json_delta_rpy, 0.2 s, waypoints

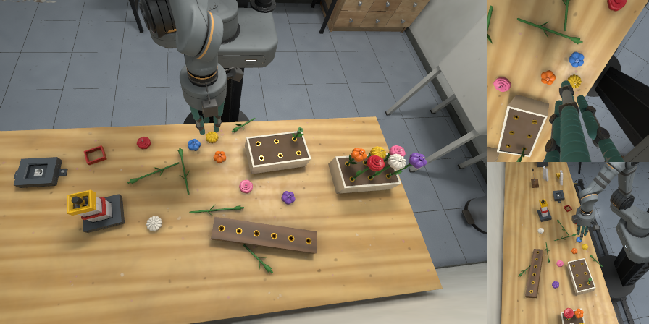R 384 -42 137, 0 1 -100, -35 -94 -1, 32. Base. Camera 764 -32 730, -40 12 -91, 10 99 9

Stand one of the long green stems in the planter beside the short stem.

{"arm": {"position": {"x": 5.5, "y": -54.3, "z": -22.0}, "rotation": {"roll": -0.5, "pitch": 0.1, "yaw": -0.5}}}
